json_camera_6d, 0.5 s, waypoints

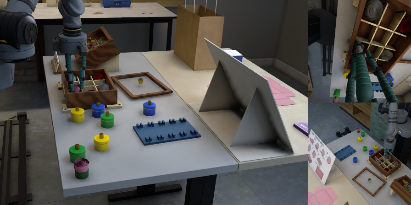R -303 -66 1456, -5 91 42, 22 -40 89, 38. Base. Camera 1435, 5 -90 -42
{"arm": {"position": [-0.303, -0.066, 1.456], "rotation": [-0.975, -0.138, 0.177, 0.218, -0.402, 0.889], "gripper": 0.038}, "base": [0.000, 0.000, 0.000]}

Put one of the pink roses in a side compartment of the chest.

{"arm": {"position": [-0.304, -0.059, 1.459], "rotation": [-0.974, -0.145, 0.174, 0.219, -0.400, 0.890], "gripper": 0.053}, "base": [0.000, 0.001, 0.000]}
